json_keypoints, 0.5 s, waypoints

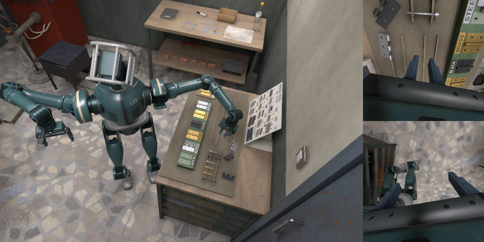R 257 -328 350, 0 0 -100, 0 -100 0, 110. L 276 580 119, -10 -15 -98, -68 -71 18, 23. Base. Camera 980 38 1317, -57 21 -79, 27 96 5
{"right": {"points": [256.8, -327.6, 469.9, 256.9, -262.6, 349.9, 257.0, -392.6, 349.9]}, "left": {"points": [287.7, 598.1, 236.8, 261.1, 564.3, 122.7, 290.3, 595.1, 115.0]}, "base": [0.0, 0.0, 0.000]}

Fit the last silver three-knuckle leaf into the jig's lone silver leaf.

{"right": {"points": [256.9, -327.7, 470.1, 257.0, -262.7, 350.1, 257.0, -392.7, 350.0]}, "left": {"points": [348.5, 684.1, 198.8, 317.3, 638.6, 90.1, 342.8, 670.9, 77.7]}, "base": [0.2, -0.1, 0.000]}
